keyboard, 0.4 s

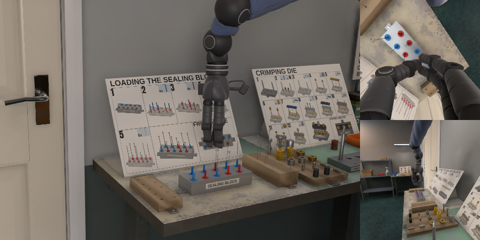R 110 417 1341, 2 99 -10, -28 -9 -96, 0, tips 0 -8 175, 15 7 177, -15 6 177. Base. Camera 559, 1 26 96, 100 -3 0

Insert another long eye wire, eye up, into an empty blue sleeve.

> z9 thumb 0 -10 1 index 0 10 0 middle 0 9 1
